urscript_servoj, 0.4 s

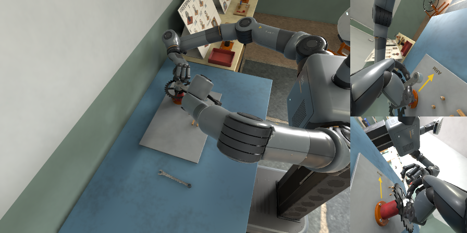R joints 69 54 -85 51 -13 99 37, 579 -163 941, 1 67 -74, -69 54 48, 0, tips 16 33 107, 25 56 110, 6 44 69, -13 40 61. L joints 113 47 -119 105 -17 14 92, 489 -105 940, 32 -14 -94, 19 98 -8, 4, tips 17 -32 108, 25 -59 109, 6 -45 63, -14 -43 56. Torso joints 580. Camera 402 590 1682, 16 -59 -79, -97 -23 -3
servoj([1.2126, 0.9454, -1.4871, 0.8901, -0.2225, 1.7197, 0.6407]) # right
rq_move(254) # right
set_thumb([0.016, 0.033, 0.107]) # right
set_index([0.025, 0.056, 0.110]) # right
set_middle([0.006, 0.044, 0.069]) # right
set_ring([-0.013, 0.040, 0.061]) # right
servoj([1.9721, 0.8261, -2.0700, 1.8409, -0.2938, 0.2491, 1.6137]) # left
rq_move(245) # left
set_thumb([0.017, -0.032, 0.108]) # left
set_index([0.025, -0.059, 0.109]) # left
set_middle([0.006, -0.045, 0.063]) # left
set_ring([-0.014, -0.043, 0.056]) # left
set_torso([0.580])

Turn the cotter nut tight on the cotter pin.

servoj([1.2717, 1.2626, -1.4588, 1.4126, -0.5425, 1.2218, 0.4527]) # right
rq_move(246) # right
set_thumb([0.016, 0.032, 0.107]) # right
set_index([0.025, 0.058, 0.109]) # right
servoj([1.9698, 0.8243, -2.0720, 1.8373, -0.2943, 0.2488, 1.6126]) # left
rq_move(255) # left
set_thumb([0.020, -0.041, 0.104]) # left
set_index([0.024, -0.048, 0.103]) # left
set_ring([-0.013, -0.043, 0.056]) # left
